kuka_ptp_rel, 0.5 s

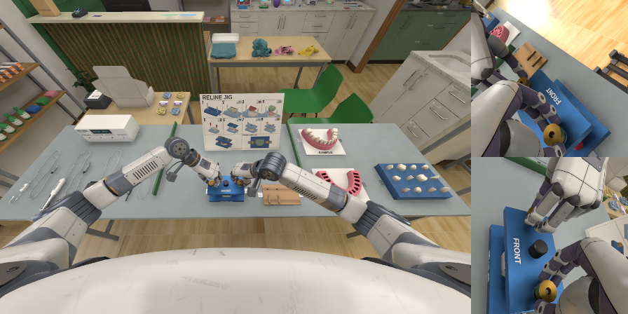R joints 29 32 -59 112 40 -62 4, 429 -22 96, -1 0 -100, 53 85 -1, 20, tips 15 31 124, 24 64 125, 6 66 125, -10 40 58, -21 39 53. L joints 35 39 -54 101 81 -71 -60, 429 104 97, 0 0 -100, 21 98 0, 19, tips 15 -30 124, 24 -64 125, 6 -64 125, -9 -41 57, -21 -41 52. Torso joints 871. Base. Head 0 54. Camera 123 0 712, 58 0 -81, 0 -100 0

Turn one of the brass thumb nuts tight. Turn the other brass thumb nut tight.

R: PTP_REL {A1 -12.88, A2 -16.99, A3 4.70, A4 1.84, A5 -43.74, A6 -27.52, A7 44.15}
R: GRIP(5.8)
R: SET_thumb({thumb_x -1.2, thumb_y -10.9, thumb_z 3.8})
R: SET_index({index_x 0.7, index_y 4.7, index_z 2.0})
R: SET_middle({middle_x -0.3, middle_y 6.3, middle_z 2.0})
R: SET_ring({ring_x 0.3, ring_y 0.0, ring_z 1.2})
R: SET_little({little_x -0.7, little_y 0.5, little_z 0.6})
L: PTP_REL {A1 12.74, A2 -12.42, A3 -11.14, A4 -15.71, A5 4.97, A6 -27.06, A7 -43.80}
L: GRIP(5.8)
L: SET_thumb({thumb_x -0.5, thumb_y 14.2, thumb_z 5.0})
L: SET_index({index_x 1.5, index_y -6.6, index_z 2.3})
L: SET_middle({middle_x 0.1, middle_y -6.4, middle_z 2.7})
L: SET_ring({ring_x 0.4, ring_y 0.5, ring_z -0.1})
